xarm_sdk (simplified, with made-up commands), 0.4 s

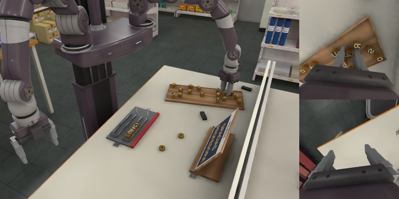R 294 -520 174, -1 1 -100, 0 100 1, 94. L 467 391 33, -1 0 -100, 97 -24 -1, 29. Base. Camera 945 -686 751, -57 59 -57, 73 69 -2
right.set_servo_cartesian([293.6, -520.4, 173.5, 179.6, -0.3, -180.0])
right.set_gripper_position(850)
left.set_servo_cartesian([467.0, 390.8, 33.1, -179.5, 0.3, 76.0])
left.set_gripper_position(262)
base.move(0.0, 0.0, 0.0)

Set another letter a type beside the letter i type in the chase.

left.set_servo_cartesian([466.7, 390.8, 31.4, -179.5, 0.2, 76.1])
left.set_gripper_position(0)
